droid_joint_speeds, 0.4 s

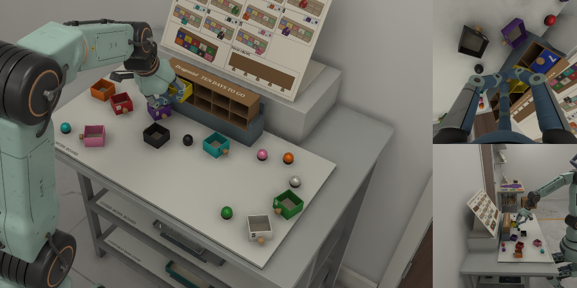R joints -17 -11 114 -15 38 21, 458 102 925, 45 4 -89, 89 7 45, 5, tips 0 -5 145, 12 6 146, -12 6 146. Torso joints 60. Base. Camera -250 -589 1732, 57 43 -70, 63 -78 3

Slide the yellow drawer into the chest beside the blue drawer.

[0.06, 0.24, -0.29, 0.08, 0.07, -0.10, 1.00, 0.000, 0.000, 0.000, 0.000, 0.000, 0.000, 0.000, 0.000, 0.000, 0.000, 0.000, 0.000, 0.000]
